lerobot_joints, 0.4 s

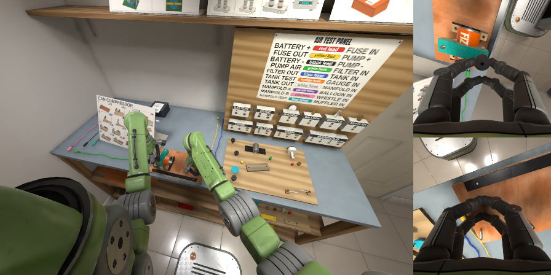R joints -42 22 36 40 138 123 106, 476 159 32, 0 1 -100, 29 96 1, 0, tips 18 -4 145, 18 5 145, -18 5 145, -18 -4 145. L joints 26 -17 81 50 64 -153 51, 448 377 124, 0 0 -100, -97 -23 0, 20, tips 19 17 146, 18 -18 146, -18 -5 142, -18 5 142. Torso joints 757. Base. Camera 106 18 743, 66 15 -74, 23 -97 0
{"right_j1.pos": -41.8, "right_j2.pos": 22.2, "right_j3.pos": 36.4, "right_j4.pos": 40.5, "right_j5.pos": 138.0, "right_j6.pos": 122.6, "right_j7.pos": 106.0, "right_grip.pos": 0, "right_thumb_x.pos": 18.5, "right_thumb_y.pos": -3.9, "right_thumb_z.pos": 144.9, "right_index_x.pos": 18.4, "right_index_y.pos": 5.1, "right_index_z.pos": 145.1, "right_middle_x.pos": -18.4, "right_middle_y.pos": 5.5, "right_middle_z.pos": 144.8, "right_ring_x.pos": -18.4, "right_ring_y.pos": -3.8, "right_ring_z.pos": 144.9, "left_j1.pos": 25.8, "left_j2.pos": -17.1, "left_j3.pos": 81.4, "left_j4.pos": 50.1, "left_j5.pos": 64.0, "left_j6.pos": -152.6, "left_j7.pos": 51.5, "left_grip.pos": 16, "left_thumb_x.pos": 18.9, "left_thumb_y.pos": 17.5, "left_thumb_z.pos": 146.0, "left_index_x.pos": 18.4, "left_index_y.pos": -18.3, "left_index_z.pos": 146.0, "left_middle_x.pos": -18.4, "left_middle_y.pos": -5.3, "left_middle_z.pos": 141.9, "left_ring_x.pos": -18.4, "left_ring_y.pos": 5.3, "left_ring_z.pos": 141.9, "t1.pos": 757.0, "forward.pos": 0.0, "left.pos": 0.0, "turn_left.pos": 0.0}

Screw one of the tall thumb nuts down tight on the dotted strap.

{"right_j1.pos": -41.8, "right_j2.pos": 22.7, "right_j3.pos": 33.9, "right_j4.pos": 41.1, "right_j5.pos": 138.5, "right_j6.pos": 121.0, "right_j7.pos": 107.0, "right_grip.pos": 0, "right_thumb_x.pos": 18.4, "right_thumb_y.pos": 21.9, "right_thumb_z.pos": 129.7, "right_index_x.pos": 18.4, "right_index_y.pos": -31.0, "right_index_z.pos": 119.9, "right_middle_x.pos": -18.4, "right_middle_y.pos": -29.7, "right_middle_z.pos": 120.7, "right_ring_x.pos": -18.4, "right_ring_y.pos": 31.1, "right_ring_z.pos": 120.7, "left_j1.pos": 24.4, "left_j2.pos": -13.3, "left_j3.pos": 80.3, "left_j4.pos": 46.4, "left_j5.pos": 61.9, "left_j6.pos": -150.2, "left_j7.pos": -2.8, "left_grip.pos": 4, "left_thumb_x.pos": 18.5, "left_thumb_y.pos": -1.0, "left_thumb_z.pos": 138.2, "left_index_x.pos": 18.4, "left_index_y.pos": 7.2, "left_index_z.pos": 134.5, "left_middle_x.pos": -18.4, "left_middle_y.pos": 7.1, "left_middle_z.pos": 135.6, "left_ring_x.pos": -18.4, "left_ring_y.pos": -7.2, "left_ring_z.pos": 135.4, "t1.pos": 756.4, "forward.pos": 0.0, "left.pos": -0.1, "turn_left.pos": 0.0}
